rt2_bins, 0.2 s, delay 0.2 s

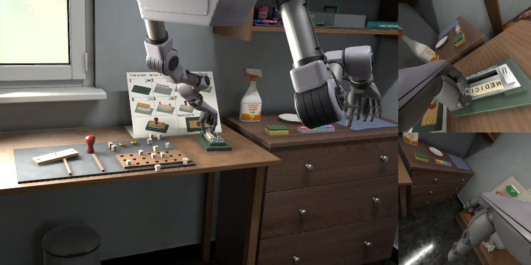R 385 -348 1072, 0 0 -100, 100 0 0, 96, tips 15 -12 123, 26 105 124, 5 106 125, -16 106 122, -40 102 103. L 564 324 851, 0 0 -100, -93 38 0, 6, tips 14 -32 124, 22 -61 126, 5 -45 63, -12 -43 56, -28 -40 51. Base. Camera -994 -750 1413, 78 56 -29, 60 -80 6

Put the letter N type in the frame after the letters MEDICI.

0 128 128 128 128 128 128 0 128 128 128 128 128 128 128 128 128 128 128 128 128 128 128 128 128 127 128 128 128 233 128 130 128 128 127 128 128 128 128 128 128 128 128 128 128 128 128 128
